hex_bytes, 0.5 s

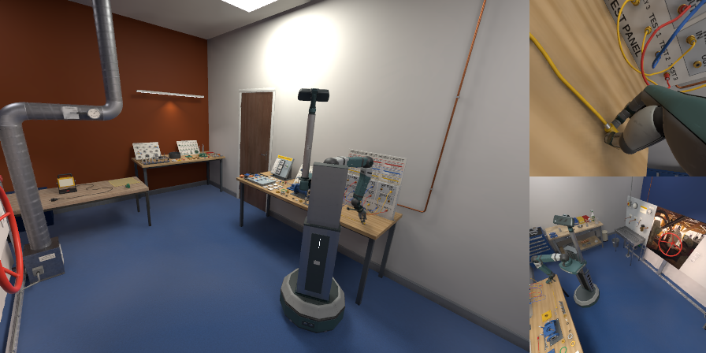R 938 912 1786, 18 95 -25, 77 2 64, 1, tips 15 36 124, 16 61 126, 7 44 65. Base. Camera 1711, 2 28 96, 100 -5 0

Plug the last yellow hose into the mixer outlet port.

7877F568B800800800FFF8027778387E788A83E80080D801800800800
